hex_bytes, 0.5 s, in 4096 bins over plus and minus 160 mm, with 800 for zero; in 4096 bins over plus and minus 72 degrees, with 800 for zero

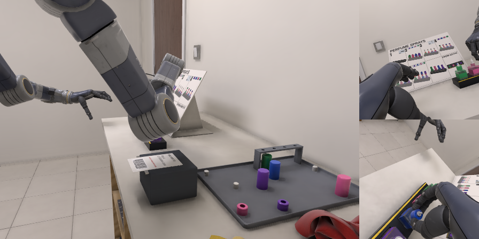R -104 230 897, 1 100 0, -61 1 80, 14, tips 15 33 124, 24 61 125, 7 63 125, -10 42 57, -22 42 51. L -364 220 1110, 73 66 -15, -67 66 -33, 96, tips 15 12 123, 21 -106 124, 4 -106 125, -13 -107 122, -28 -104 102. Base. Camera 1149, 0 24 97, 100 -1 0

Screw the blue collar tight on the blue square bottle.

80680D7FB7F5811EA8FFF8058517E27F67C77E87F47CF7E78008008008008008007FE8037FE800800800000800800800800800800800800800800800800800800800800800800
